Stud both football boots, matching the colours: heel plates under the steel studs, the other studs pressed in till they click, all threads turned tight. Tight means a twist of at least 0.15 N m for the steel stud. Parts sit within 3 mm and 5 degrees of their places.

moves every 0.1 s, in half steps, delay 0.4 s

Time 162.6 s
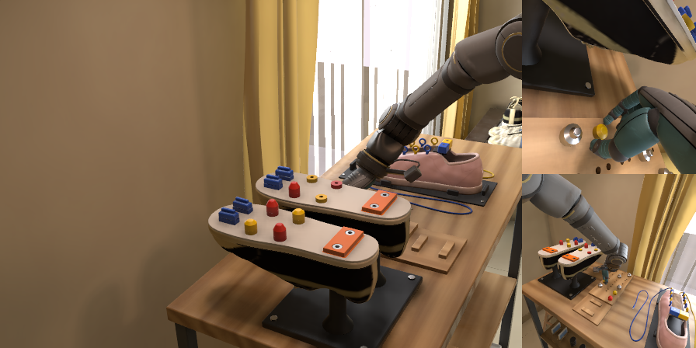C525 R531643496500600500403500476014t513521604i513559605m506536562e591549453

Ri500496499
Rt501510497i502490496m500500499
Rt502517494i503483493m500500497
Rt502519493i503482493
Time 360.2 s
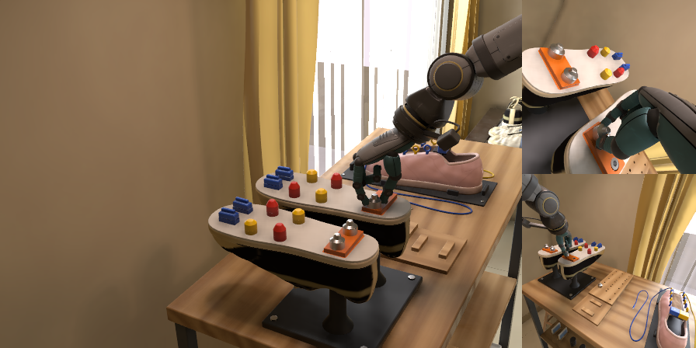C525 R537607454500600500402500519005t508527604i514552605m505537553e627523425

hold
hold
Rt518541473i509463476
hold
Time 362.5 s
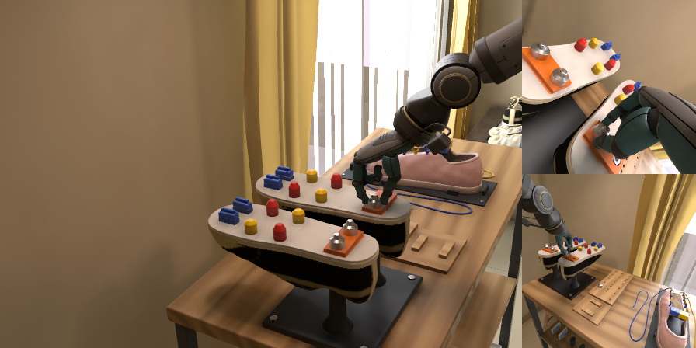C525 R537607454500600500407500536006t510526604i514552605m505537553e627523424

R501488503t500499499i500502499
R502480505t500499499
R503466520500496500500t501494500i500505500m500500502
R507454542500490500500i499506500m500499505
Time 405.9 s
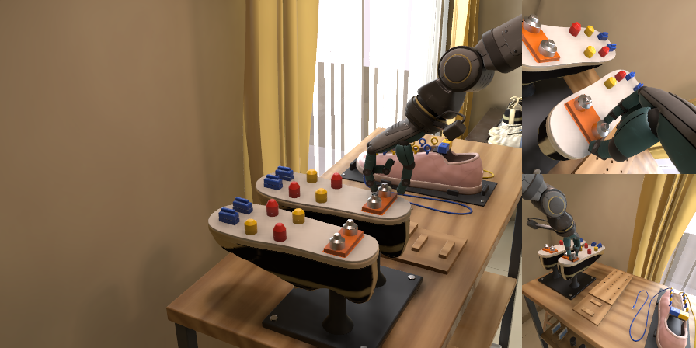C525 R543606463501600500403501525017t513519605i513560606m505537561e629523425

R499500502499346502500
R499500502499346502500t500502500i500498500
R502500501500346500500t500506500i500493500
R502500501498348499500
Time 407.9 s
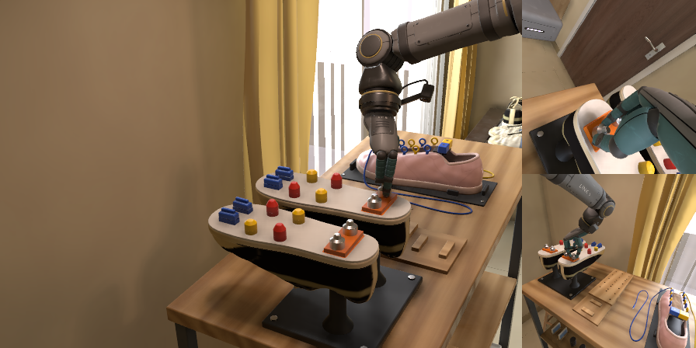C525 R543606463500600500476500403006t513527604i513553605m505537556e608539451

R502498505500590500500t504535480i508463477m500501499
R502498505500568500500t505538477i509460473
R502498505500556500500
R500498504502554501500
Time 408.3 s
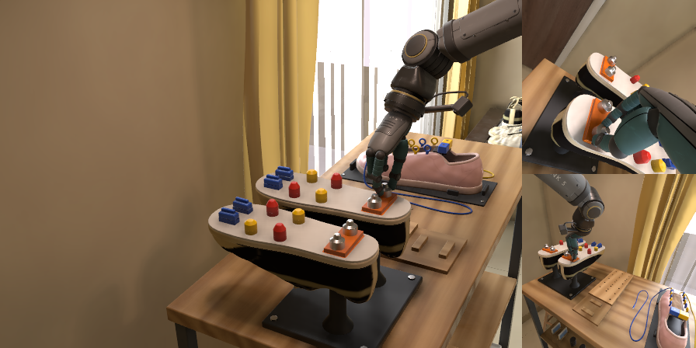C525 R542606463500600500416500445006t513526604i513553605m505537553e619529441

R500498504502552501500
R500498504502552501500
R502498505500552500500
R502498505500552500500
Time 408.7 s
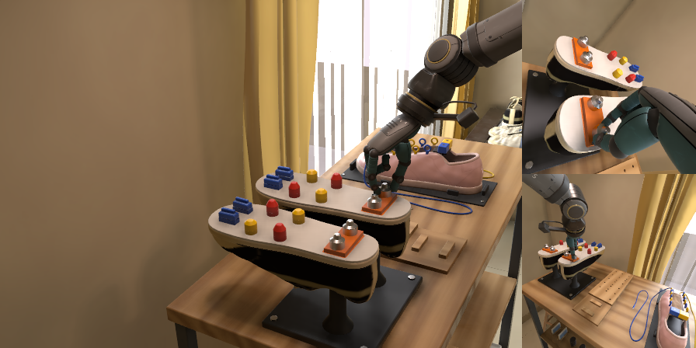C525 R542606463500600500402500482006t513527604i513553606m505538553e625525432

R502498505500552500500
R502498505501552498500
R502498505501552498500
R502498505501552498500
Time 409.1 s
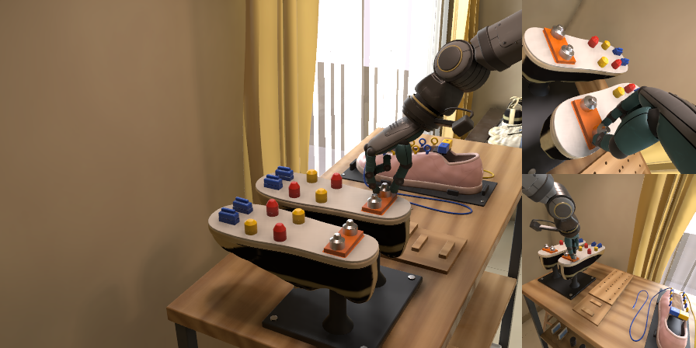C525 R542606463500600500401500510006t513527604i513553606m505538553e628523428

R502498505500550500500
R502498505502540501500
R503498506503530499500
R501500503500500500500
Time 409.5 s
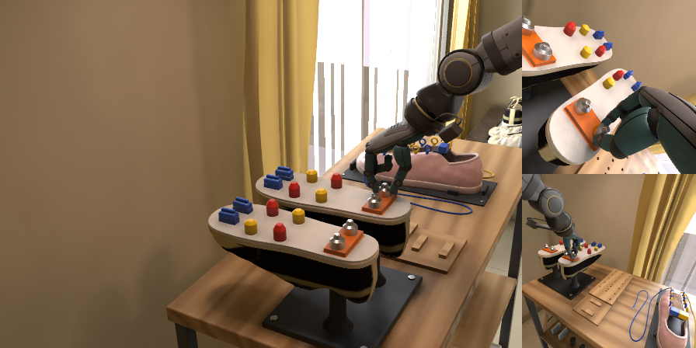C525 R542606463500600500407500538006t513527604i514553606m505538553e629523425

hold
Rt511537478i508460472
hold
hold
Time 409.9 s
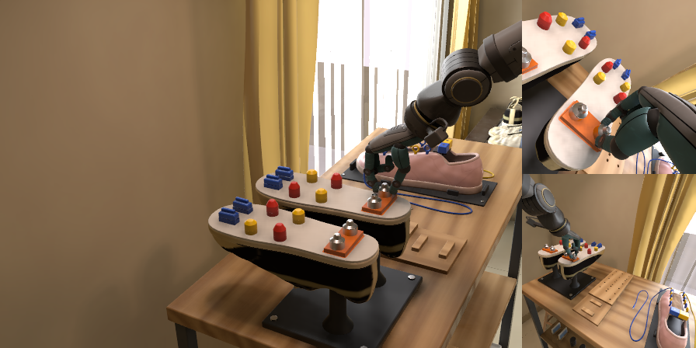C525 R542606463499600500418499557005t509528603i514553606m505538553e630523424

R503498504501502498500
R503500504499514497500i508461474
R503500504499528497500
R503500504499528497500
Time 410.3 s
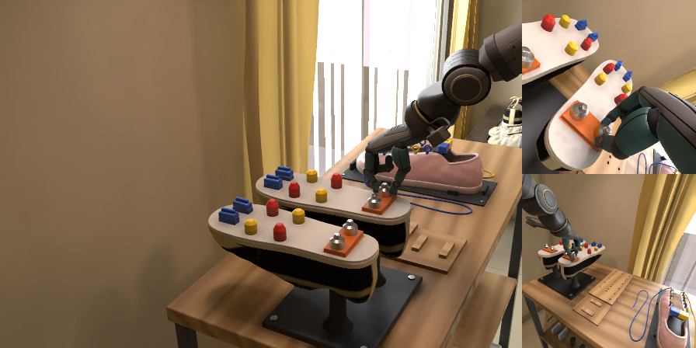C525 R542606463498600499415499553006t510527603i514553605m505538553e630523424

hold
R503498504t513537478
hold
hold
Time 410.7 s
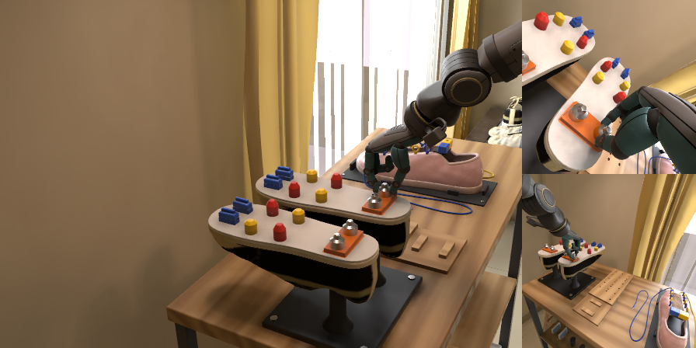C525 R542606462499600498420500559005t509527603i514553605m505538553e630523424

hold
R503500504501514498500
R503500504501526498500
R503500504502526496500
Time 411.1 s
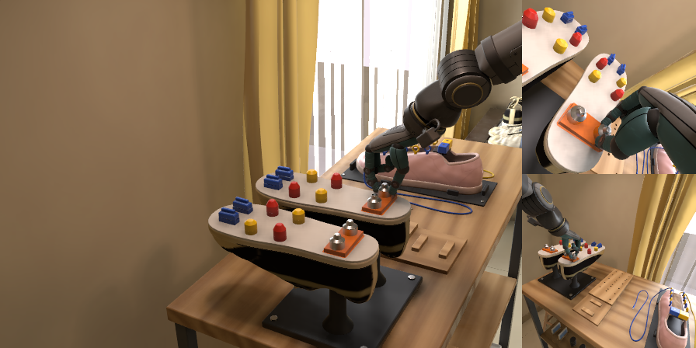C525 R542606463498600498423500564006t510527603i514553605m505538553e629523424

Rt513537477i509461474
hold
R503498504501502498500
hold
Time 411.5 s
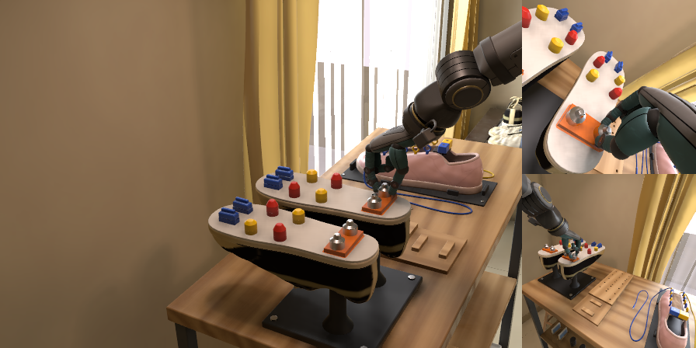C525 R542606463498600498428500569006t510527603i514553605m505538553e629523424

hold
R504500502501508498500
R504500502501514498500t514538476
R504500502501516498500
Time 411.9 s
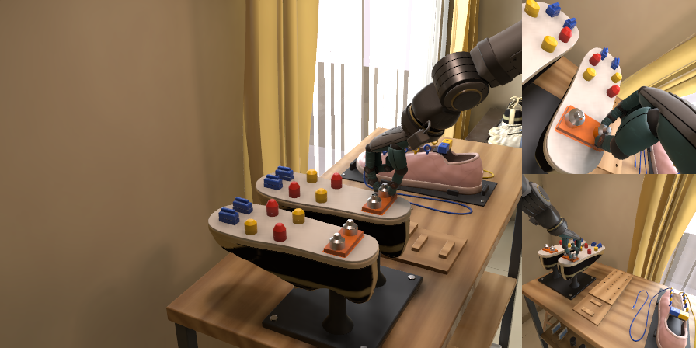C525 R542606463498600499431500573006t510527603i514553605m505538553e628523424

hold
Rt506533480
Rt495507497i509464475
Rt493501503i508467477
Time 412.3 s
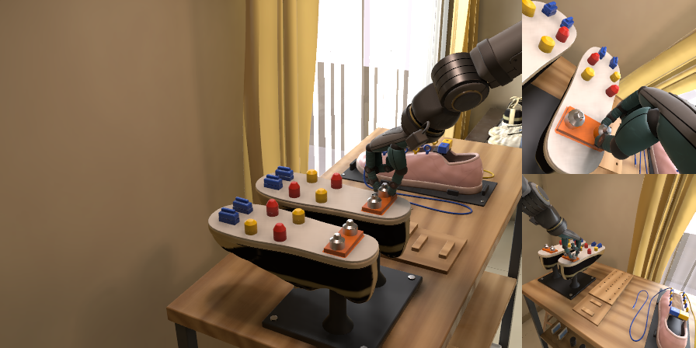C525 R542606462498600499434499575005t512528603i514553605m505538553e628523424

Ri508467476
Rt494501500
Rt494502499i509465474
R505496498500500500500
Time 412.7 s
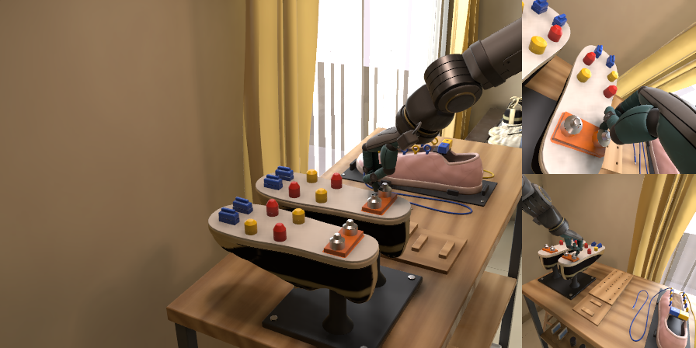C525 R540607464498600499437499578000t523558588i514546603m505538553e627523424

Rt493501500
Rt494501500i508466474
Ri507468475
Rt495500501i507469475
Rt494497503i505473479m500500498
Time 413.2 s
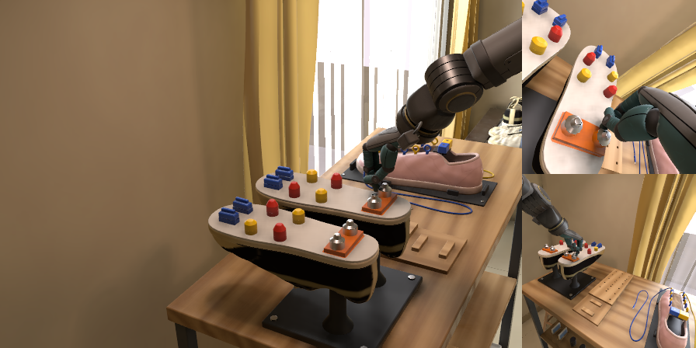C525 R540607464497600499437499578000t523558589i514546604m505538553e627523424

R504496497500500500500t494491507i503479486
Rt493485510i501486491
R504496497t493480512i499493495m500501498
Rt491474514i496502499m500501498
Rt489474512i494508501m500500501
Rt493482507m500499503
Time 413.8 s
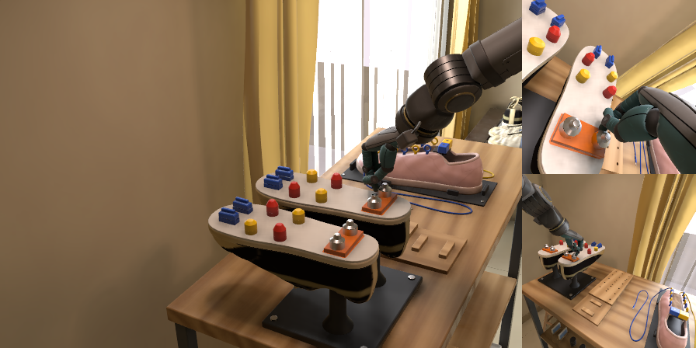C525 R540607464497600498438499578000t524557590i515544603m505538552e627523424

Rm500498505
Rt494493502m500499505
R499498502500500500500t495498500m500499504
hold
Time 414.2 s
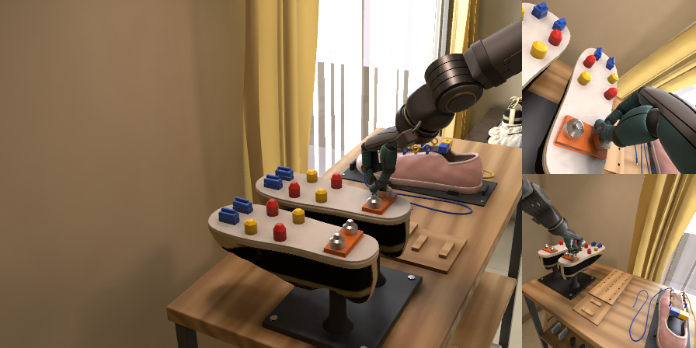C525 R540606463496600498438499578000t521537602i514545602m505539550e627523424

R501498503t494499500
Rm500500501
Rt495501499
hold
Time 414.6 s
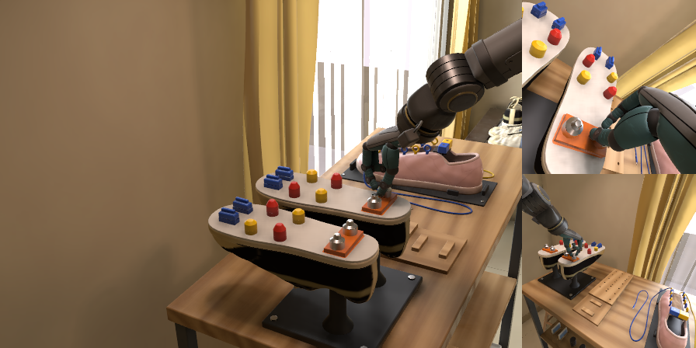C525 R540606463496600498438499578000t520531605i513550603m505537555e627523424

Rt495500499i497501500m500500501
Rt495494500i497507500m500500502
Rt495489501i497513501m500499503
Rt495488501i497513501m500499503
Rt495490500i497509500m500499503
Rt496494500i498503500m500501503
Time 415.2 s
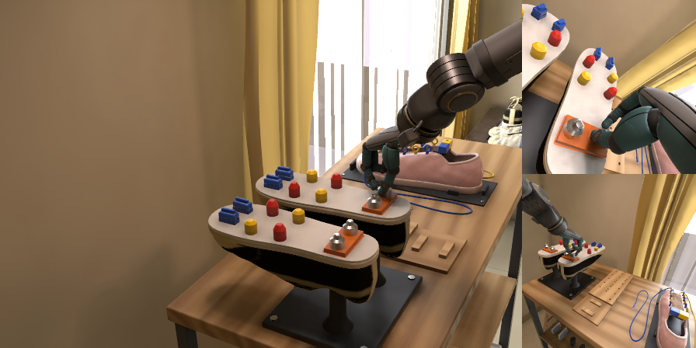C525 R540606463495600497438499579002t518529604i513551603m505537557e627523424

Rt499498500i499500500
Rt500501500
Ri500498501
hold
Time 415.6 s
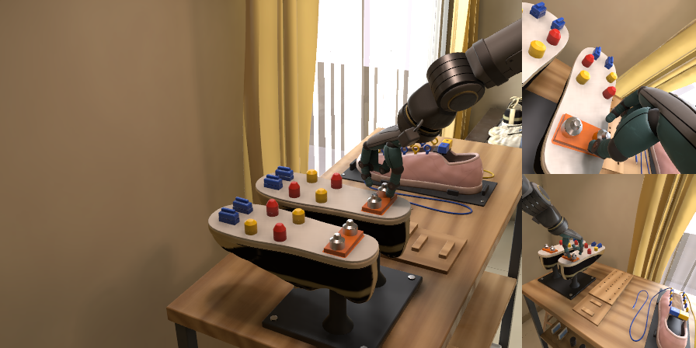C525 R540606463495600498438499579020t513517605i511564604m505535561e627523424

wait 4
R499502502501498498500
R499502502502498496500
hold
hold
R500500500
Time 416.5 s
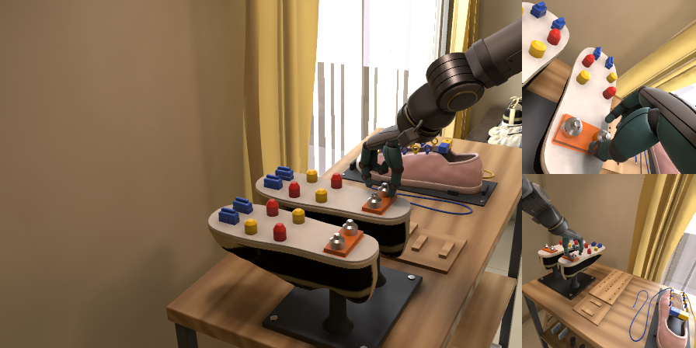C525 R540606463496600498438499578020t512517605i512563605m506537562e627523424

hold
hold
R504496502
R506492501
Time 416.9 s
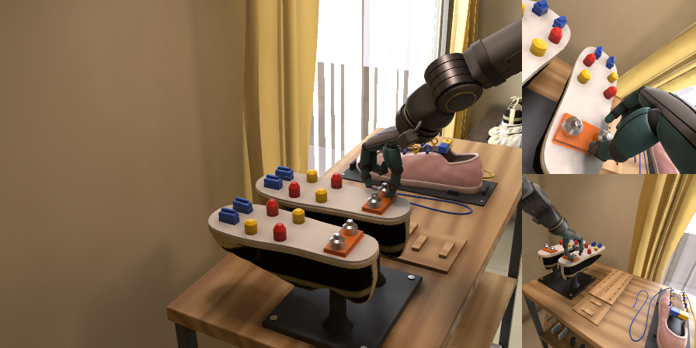C525 R540606463497600499437499578020t512517605i512563605m506537562e626523424

R506484501
R504478500
R502480501i500499500
hold
hold
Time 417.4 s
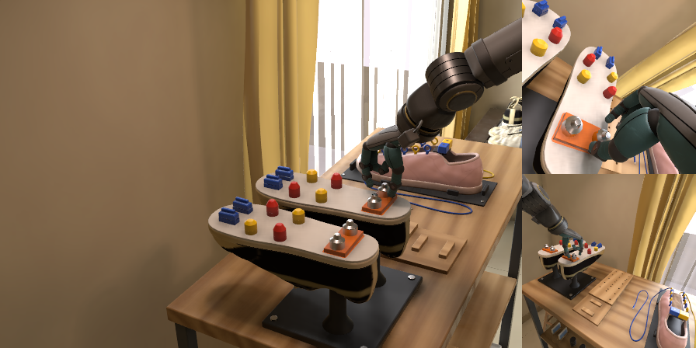C525 R541606463497600499437499578020t512517605i512563605m506537562e627523424

hold
hold
R505498503502494496500t500501500
R510498503503486495500t501508499i501493499m500500499
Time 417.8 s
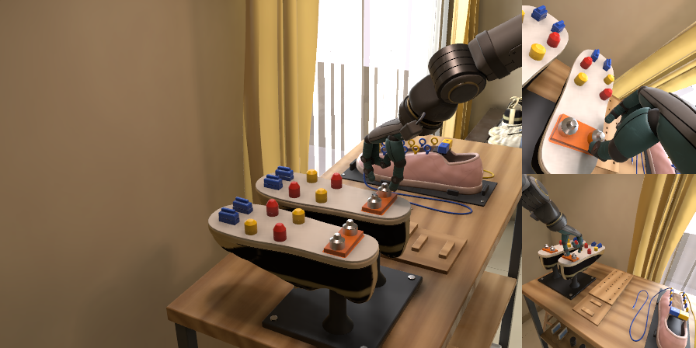C525 R541603463497600499437499578019t512518605i512563605m506537562e628523423

R510498503503464495500t500501500i500499500m499500500
R506498501500444496500t500506499i501495499
R504498502501428498500t500497500i500501500m500500501
R501498503501422498500t500498500
R500498504502420501500
R500498504502418501500
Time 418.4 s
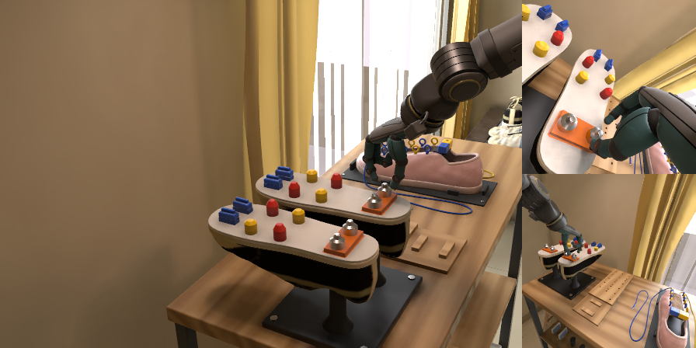C525 R542603463500600500432500574014t513522604i512559605m505537562e629523423

R496502503501428503500
R496512503499450502500
R497518501
R500520500
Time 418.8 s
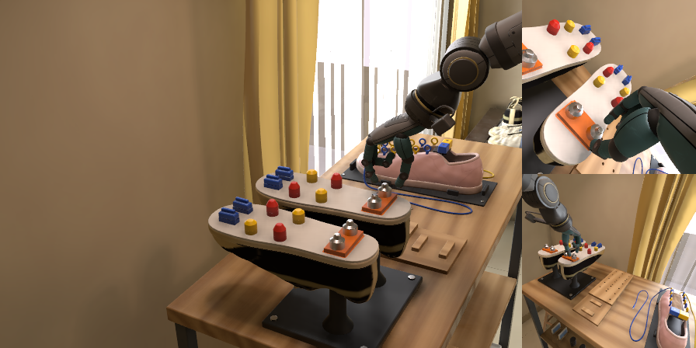C525 R543603463501600500409501542016t513520604i512560605m505536562e631523424

R500516500
hold
hold
hold
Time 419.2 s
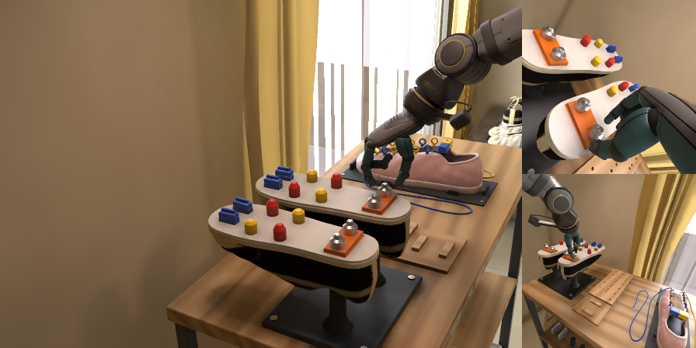C525 R542604463501600500401501512016t513520604i512560605m505536563e628523426

hold
hold
Rt500502500
Rt500504500i500497500
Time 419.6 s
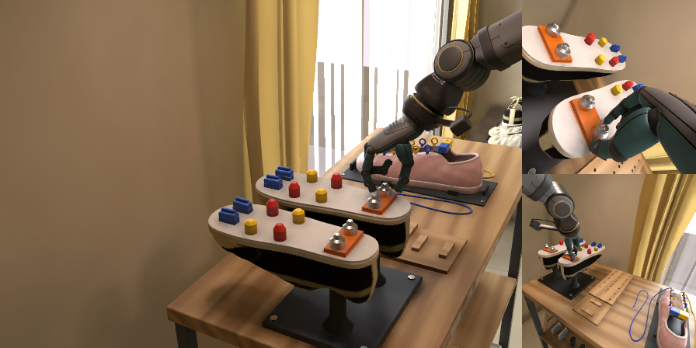C525 R542606463501600500401501511016t513520604i512560605m505536563e628523427

Rt500504500
Rt500504500
Rt500504500i500498500
Ri500498500
Rt500503500
R497500501t500498500i500497500
Rt501507498i501494499m500500499
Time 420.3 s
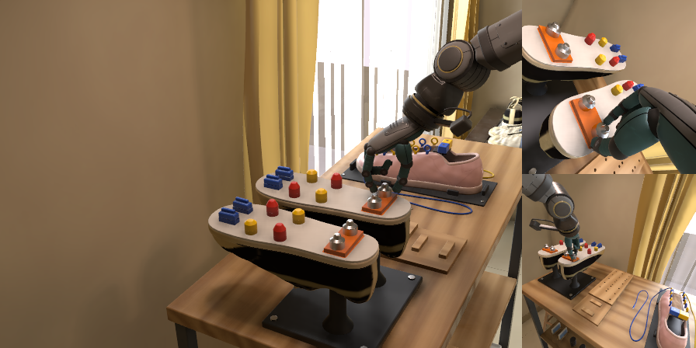C525 R542606463501600500401501511010t513524604i512558605m505536563e628523427

Rt502524491i504478492m500500498
Rt505538480i507467482m500500497
Rt506540476i507465479m500500497
Rt506540475i507464478m500500497
Rm500500497
Rt506539476
Rm500500497
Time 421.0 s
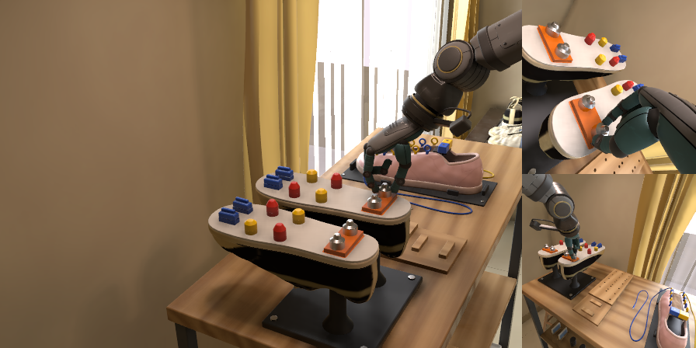C525 R542606463501600500401501511006t513527604i513554604m505536560e627523427

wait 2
R499500502500516500500m500500498
R499500502502530501500
R499498502502530501500
Rm500501499
hold
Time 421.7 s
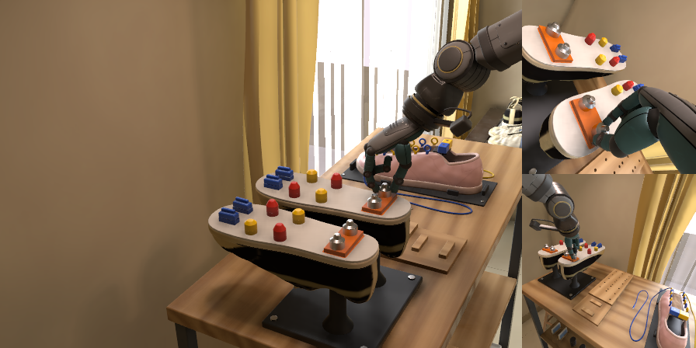C525 R542606463501600500401501511005t513527604i513554604m506537555e628523427

hold
hold
hold
R498500504500516500500
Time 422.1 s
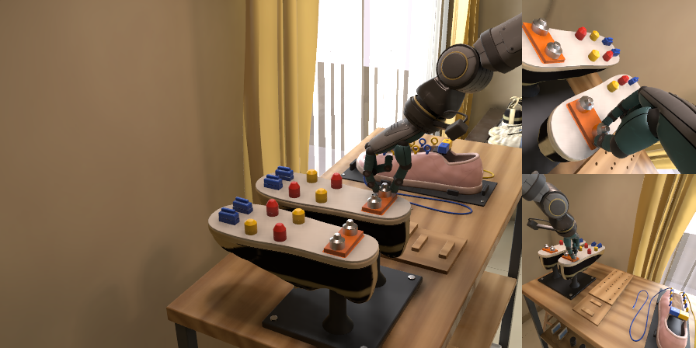C525 R542606463500600500403500524005t511528604i513554604m506537554e629523426

R499500502500530500500t510539475m500500499
R499498502499532502500
hold
hold
hold
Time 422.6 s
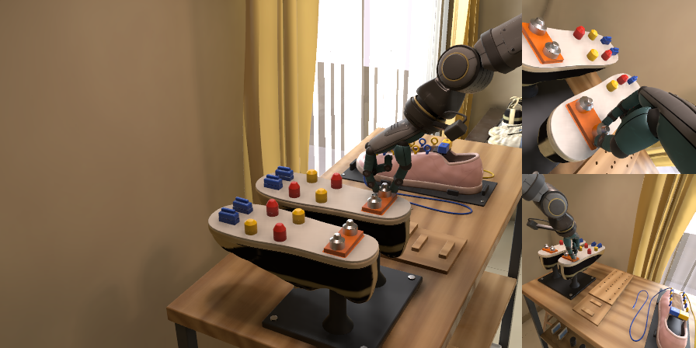C525 R542606463500600500403500526005t510527604i513554604m506538553e629523425

hold
hold
R500500504500516500500t514539475
R500500504500530500500
